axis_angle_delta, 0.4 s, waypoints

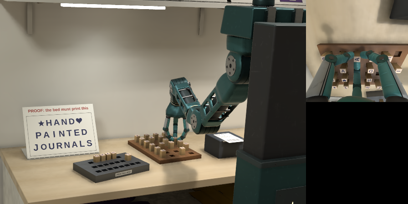R 646 -81 44, 0 0 -100, -90 43 0, 18, tips 0 -17 152, 16 9 152, -14 8 152. Base. Camera -1148 892 649, 88 -42 -22, -42 -90 5

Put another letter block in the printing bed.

position: 0.0 0.0 1.8; gripper: 0.2; thumb: 0.0 0.3 -0.1; index: -0.5 -0.3 -0.2; middle: 0.4 -0.2 -0.2
base: 0.0 0.0 0.0
